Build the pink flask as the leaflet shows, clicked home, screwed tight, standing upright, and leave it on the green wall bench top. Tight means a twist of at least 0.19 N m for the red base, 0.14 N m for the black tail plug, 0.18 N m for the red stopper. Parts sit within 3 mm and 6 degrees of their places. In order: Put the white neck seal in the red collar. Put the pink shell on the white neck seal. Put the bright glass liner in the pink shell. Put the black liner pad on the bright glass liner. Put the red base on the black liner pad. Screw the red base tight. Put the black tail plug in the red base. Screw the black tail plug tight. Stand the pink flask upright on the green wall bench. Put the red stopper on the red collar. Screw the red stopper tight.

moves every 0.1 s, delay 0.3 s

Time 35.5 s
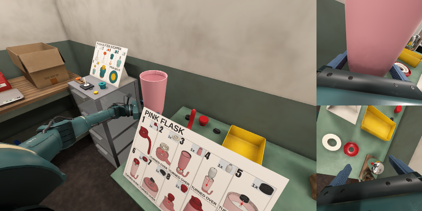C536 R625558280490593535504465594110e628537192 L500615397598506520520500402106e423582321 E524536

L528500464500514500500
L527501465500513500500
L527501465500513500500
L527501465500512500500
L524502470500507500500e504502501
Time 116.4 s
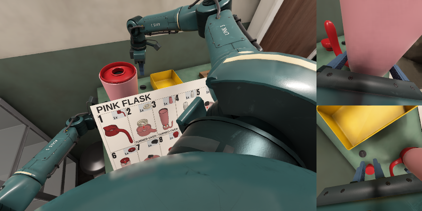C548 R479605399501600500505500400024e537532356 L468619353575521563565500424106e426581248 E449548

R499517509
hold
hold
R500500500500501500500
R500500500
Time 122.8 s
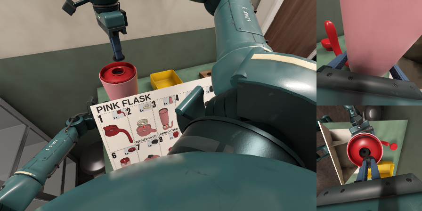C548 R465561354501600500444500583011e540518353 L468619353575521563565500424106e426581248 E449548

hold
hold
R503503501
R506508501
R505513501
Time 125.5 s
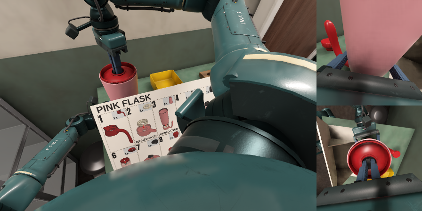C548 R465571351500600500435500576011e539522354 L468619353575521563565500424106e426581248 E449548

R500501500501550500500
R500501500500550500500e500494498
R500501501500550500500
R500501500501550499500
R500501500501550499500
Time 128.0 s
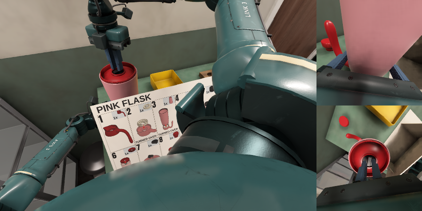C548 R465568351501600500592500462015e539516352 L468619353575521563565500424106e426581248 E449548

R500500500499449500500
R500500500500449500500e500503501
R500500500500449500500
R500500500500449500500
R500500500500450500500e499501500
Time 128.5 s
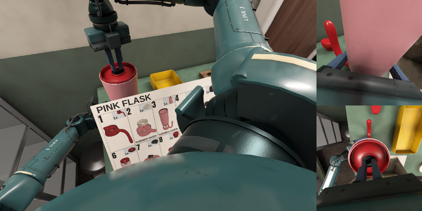C548 R465568351500600500577500564015e540519353 L468619353575521563565500424106e426581248 E449548

R500500500500450500500
R499500500500449500500
R500501500500448500500
R500500500500453500500
R500500500500471500500
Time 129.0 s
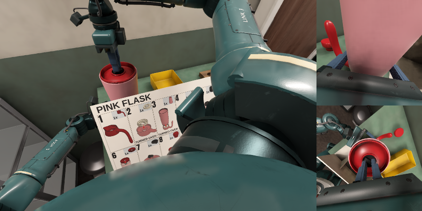C548 R465568351500600500500500600015e540520354 L468619353575521563565500424106e426581248 E449548

R500500500500490499500
hold
hold
R499501501
R499503501
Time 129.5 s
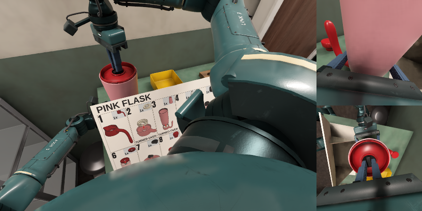C548 R465568351500600500431500573015e539522354 L468619353575521563565500424106e426581248 E449548

R499507500
R500509500e501500500
R501508500
hold
hold
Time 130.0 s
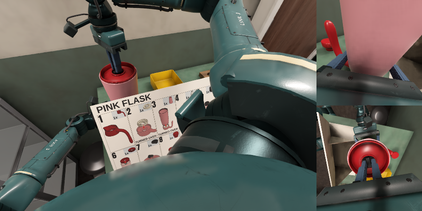C548 R464570351500600500432500573015e539523355 L468619353575521563565500424106e426581248 E449548

R500500500500500500485
hold
hold
R499500500
R499500500500504500500
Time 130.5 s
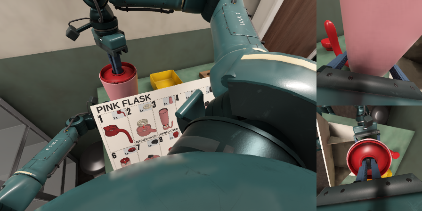C548 R464571351500600500432500573012e539523354 L468619353575521563565499424106e426581248 E449548

R499500500500522501500
R500500500500541501500
R500500500500549501500e501496499
R499500500500550501500
R499500500500551501500
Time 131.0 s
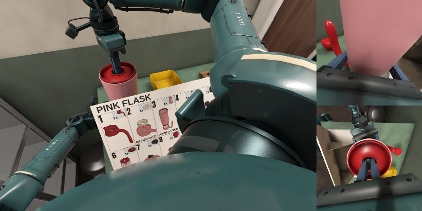C548 R464571351500600500451500587011e539522354 L468619353575521563565499424106e426581248 E449548

R499500501500551501500e501495498
R499500501501551501500
R499500500501551500500
R499500500501551501500
R500500500501551501500
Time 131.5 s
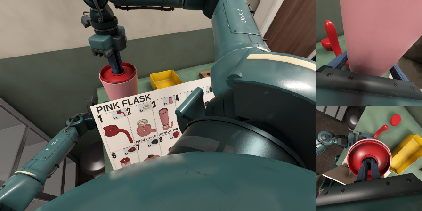C548 R464571351500600499544500590011e539520354 L468618353575521563565499424106e426581248 E449548

R500500501501551500500e501493498
R499500501501551500500
R499500500501551500500
R500500500501551500500
R500500501501551500500
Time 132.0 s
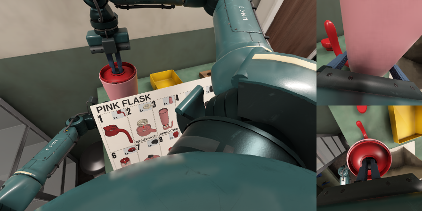C548 R464572351500600499599500513011e539518353 L468619353575521563565499424106e426581248 E449548

R500500501501547500500e500494498
R500500500501529500500
R500500500501510500510
R500500501501501499504
R500499500
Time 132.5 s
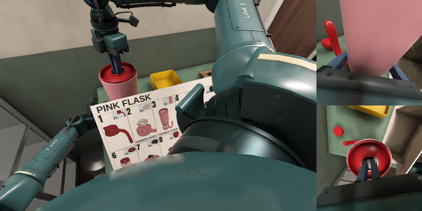C548 R464572351500600499571500430011e540516353 L468619353575521563565499424106e426581248 E449548

R500494500500500500497
R500490500500496500500
R500492500500478500500
R499497500500459500500
R500500500500451500500
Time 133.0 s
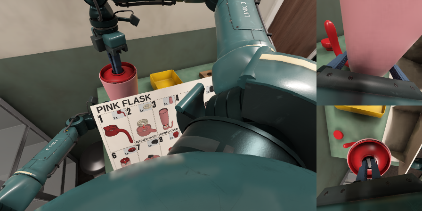C548 R464570351500600500569500428013e539516352 L468619353575521563565499424106e426581248 E449548

R500500500500449500500e501502501
R501501500500449500503
R500500500500449500500
R500500500500450500500
R500500500500449500500
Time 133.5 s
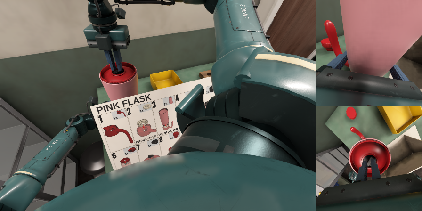C548 R464569351500600500600500501013e539517353 L468619353575521563565500424106e426582248 E449548

R500500500500449500500e500501500
R500500500500449499500
R500500500500449499500
R500501500499449500500
R500500500499449500500
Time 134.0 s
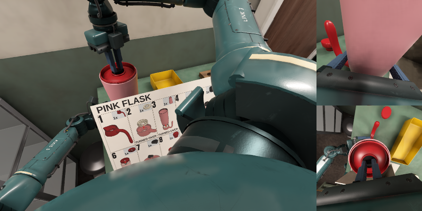C548 R464569351500600500563500577016e539519353 L468619353575521563565500424106e426581248 E449548

R500500500500449500500e500501500
R500500500500449500500
R500500500500452500500
R500500500500471500500
R500500500500490500500
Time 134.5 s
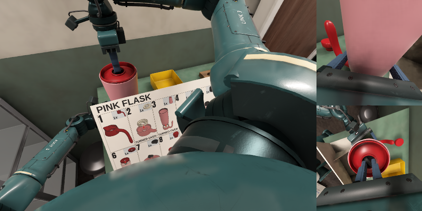C548 R464569351500600500471500596016e539521354 L468619353575521563565500424106e426581248 E449548

hold
hold
R500501500
R500503500
R500506500
R500509500
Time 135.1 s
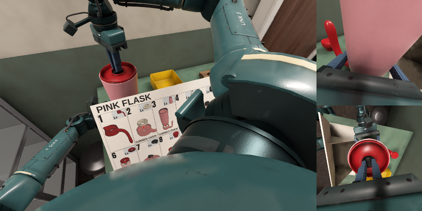C548 R464569351500600500431500572015e539522354 L468618353575521563565500424106e426581248 E449548

hold
R501506500499500499485
hold
hold
hold
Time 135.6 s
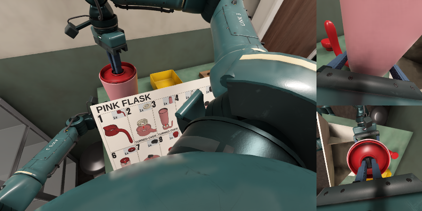C548 R464570351499600501431499573015e539523355 L467619353575521563565500424106e426581248 E449548

R500506500500504499500
R500506500500522499500
R500506501499541499500e500495499
R500506501499550500500
R500506500500552500500
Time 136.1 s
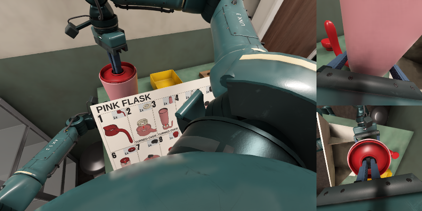C548 R464570351499600500433499574011e539523355 L467618353575521563565500424106e426581248 E449548

R500506500500551500500
R500506501500551500500
R500506500500552500500e500496499
R500506500500552500500e500496499
R499506500500552500500e500497499
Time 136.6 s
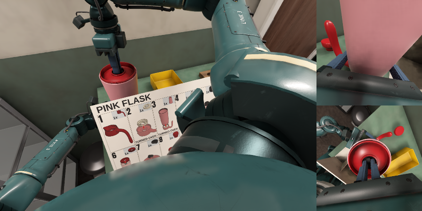C548 R464570351500600500515500599011e539521354 L468619353575521563565500424106e426581248 E449548

R499506500500552500500e500497499
R500506500500551500500e500497499
R500506500500551500500
R499506500500552500500
R499506500500552500500
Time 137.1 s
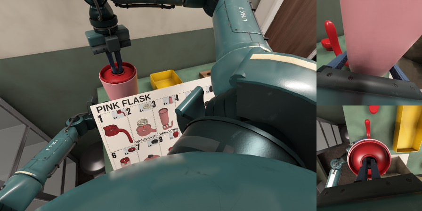C548 R464570351500600500586500550011e539519354 L467619353575521563565500424106e426582248 E449548

R500506500500552500500
R500506500500548500500e501496499
R499506501500530500500e500496499
R499506500500511500510
R499506500500502500504
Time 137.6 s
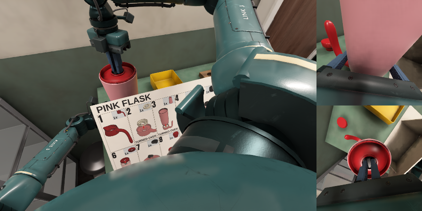C548 R464571351500600500585500448011e539518353 L467619353575521563565500424106e426582248 E449548

R500503501
R500497500500500500497
R500491500500496500500
R499492500500478501500
R500496500500459500500
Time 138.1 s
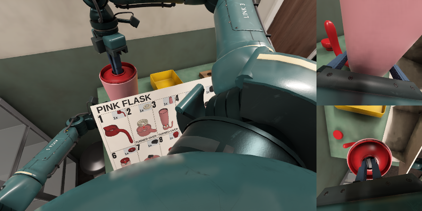C548 R464572351500600500568499427015e539517353 L468619353575521563565500424106e426581248 E449548

R500500500500451500500
R500500500500449500500e500501500
R500500500500449500503
R500500500500449500500
R500501500500449500500
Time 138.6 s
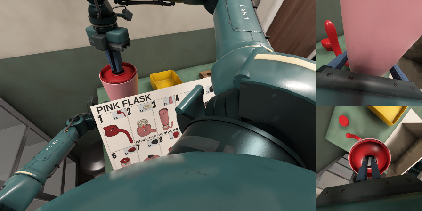C548 R464569351500600500592500462012e539518353 L468619353575521563565500424106e426582248 E449548

R500501500500449500500
R500500500500449500500e500503501
R500500500500450500500
R500500500500449500500
R500500500500449499500e499503501
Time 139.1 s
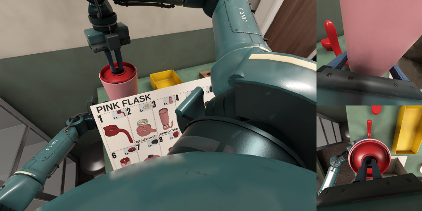C548 R464569351500600500577500564015e539520354 L468619353575521563565500424106e426581248 E449548

R500500500500449499500
R500500500499449500500
R500500500499449500500e501501500
R500500500500453500500
R500500500500471500500
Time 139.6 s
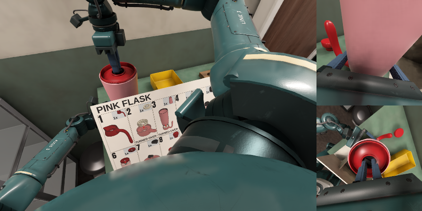C548 R464569351500600500490500599015e539522354 L468619353575521563565500424106e426581248 E449548

hold
R500500500500499500500
hold
hold
R500501500
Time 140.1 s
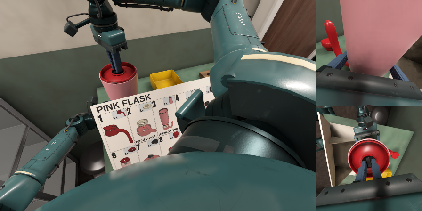C548 R464569351500600500431500573015e539522354 L468619353575521563565500424106e426581248 E449548

R500502500
R500506500
R500509500
R500508500
R500503500
hold
